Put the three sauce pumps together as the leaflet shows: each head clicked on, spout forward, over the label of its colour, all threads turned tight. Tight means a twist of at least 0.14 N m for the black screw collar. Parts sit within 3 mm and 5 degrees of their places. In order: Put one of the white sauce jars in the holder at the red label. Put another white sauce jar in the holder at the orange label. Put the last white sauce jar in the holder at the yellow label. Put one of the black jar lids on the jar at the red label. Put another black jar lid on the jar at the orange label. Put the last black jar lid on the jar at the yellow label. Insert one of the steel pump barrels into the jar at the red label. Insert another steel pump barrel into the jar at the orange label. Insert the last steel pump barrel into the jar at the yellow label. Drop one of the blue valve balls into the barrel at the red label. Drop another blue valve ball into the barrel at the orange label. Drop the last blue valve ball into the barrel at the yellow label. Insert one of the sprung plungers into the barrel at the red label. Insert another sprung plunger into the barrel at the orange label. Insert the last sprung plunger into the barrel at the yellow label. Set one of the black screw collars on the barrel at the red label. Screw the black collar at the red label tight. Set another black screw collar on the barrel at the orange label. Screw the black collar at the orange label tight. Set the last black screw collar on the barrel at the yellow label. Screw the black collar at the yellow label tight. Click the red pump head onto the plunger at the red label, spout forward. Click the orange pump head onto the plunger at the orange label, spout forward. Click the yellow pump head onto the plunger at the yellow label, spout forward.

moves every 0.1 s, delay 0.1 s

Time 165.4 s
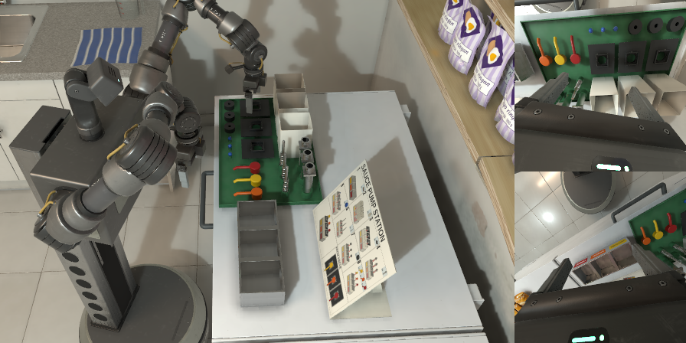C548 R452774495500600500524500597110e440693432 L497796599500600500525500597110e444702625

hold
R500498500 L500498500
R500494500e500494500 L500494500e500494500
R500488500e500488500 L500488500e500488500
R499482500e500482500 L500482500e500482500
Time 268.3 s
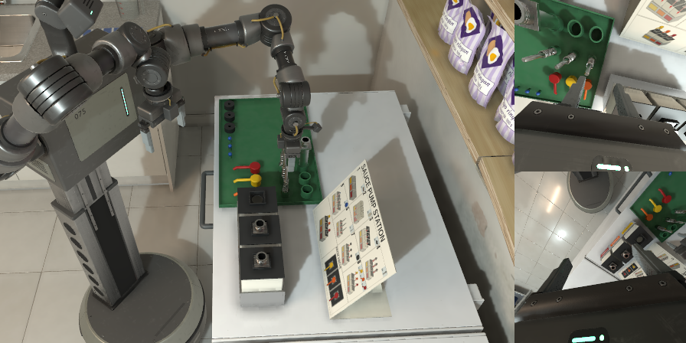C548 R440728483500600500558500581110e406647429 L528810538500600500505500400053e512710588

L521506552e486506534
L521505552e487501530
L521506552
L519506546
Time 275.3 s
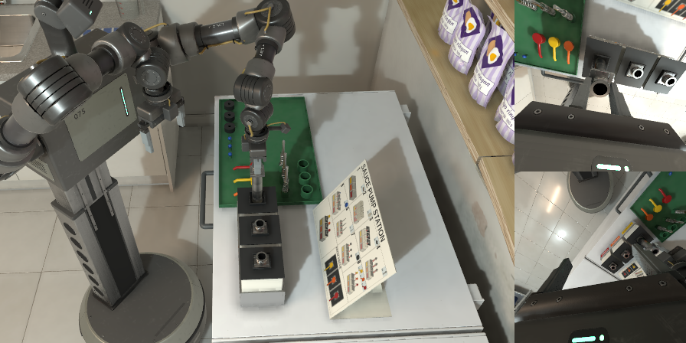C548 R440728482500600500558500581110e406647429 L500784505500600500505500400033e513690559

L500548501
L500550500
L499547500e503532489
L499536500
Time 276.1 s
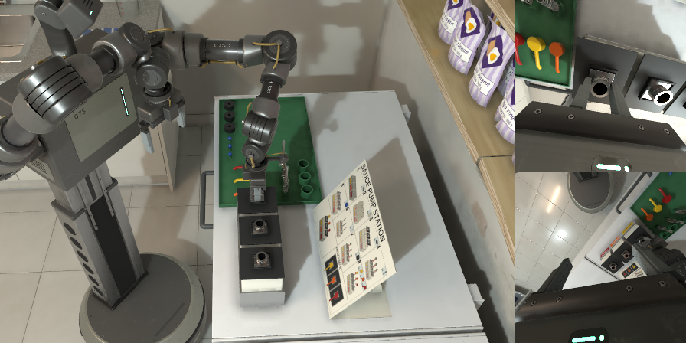C548 R440728482500600500558500581110e406647429 L500814505500600500505500400033e516712553

L500501500
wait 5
L500500501
hold
hold
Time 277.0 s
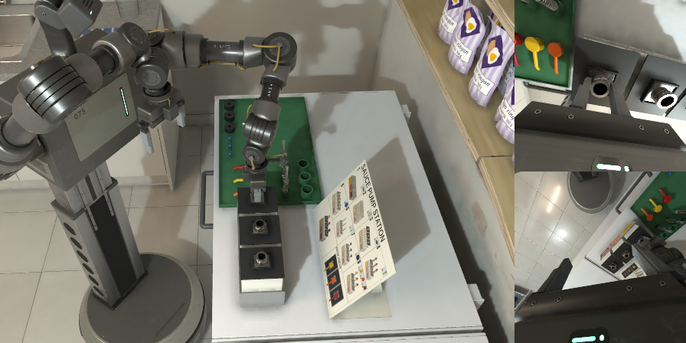C548 R440728482500600500558500581110e406647429 L500816505500600500505500400033e516713553

hold
L500500500500500500513
hold
hold
hold
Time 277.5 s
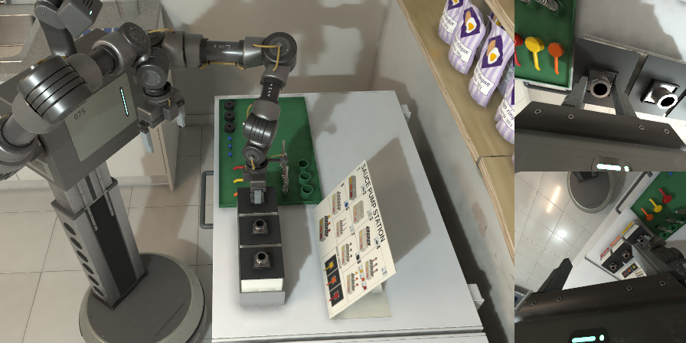C548 R440728482500600500558500581110e406647429 L500816505500600500505500400046e516713554

L499493500
L499481501
L498474511
L495476528
L492490542500500500490
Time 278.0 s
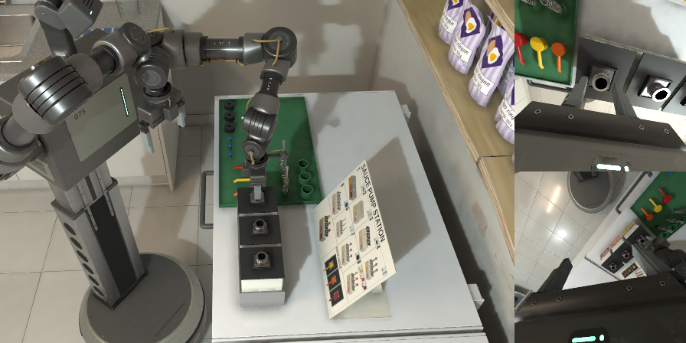C548 R440728482500600500558500581110e406647429 L499811506500600500505500400046e516709556

L491508550e498503545
L491521553e496514547
L491525551e493527551
L491527552e487529554
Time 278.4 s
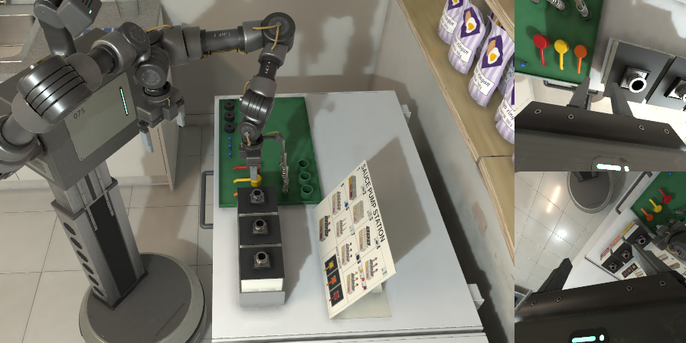C548 R440728483500600500558500581110e407647429 L496810526500600499505499400036e515709574

L491526551e484524553
L490526551e479523553
L490526551e475521556
L490526551e472515552
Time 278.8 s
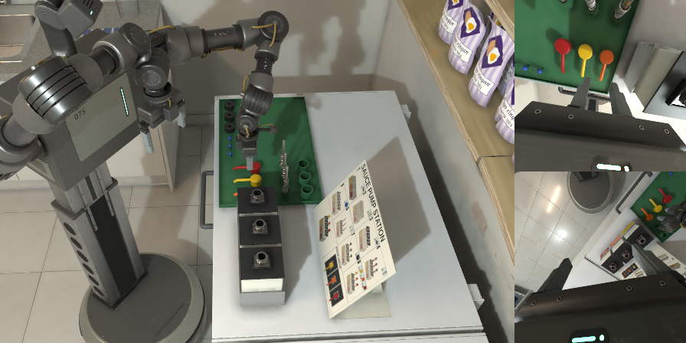C548 R440728482500600500558500581110e406647429 L493822547500600500505500400036e509721597

L489526551
L485526549
L480526548
L476526545
